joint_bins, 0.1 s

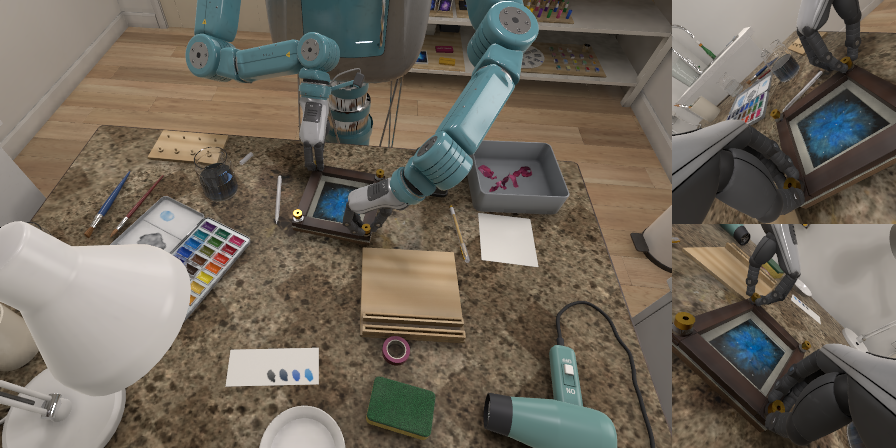R joints 44 15 -68 114 2 -102 73, 433 -23 46, 0 1 -100, 100 -9 0, 8, tips 14 36 124, 25 59 126, 6 58 125. L joints 78 17 -79 44 107 -63 -70, 602 99 47, -1 0 -100, -9 100 0, 8, tips 16 -34 124, 23 -58 125, 6 -57 125. Torso joints 269. Base. Camera 1071 98 672, -60 -8 -80, -12 99 0

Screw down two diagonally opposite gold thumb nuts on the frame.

128 127 127 127 127 127 129 0 128 128 128 128 128 128 128 128 128 128 128 128 127 128 128 128 0 127 128 128 128 128 128 128 128 128 128 128 128 128
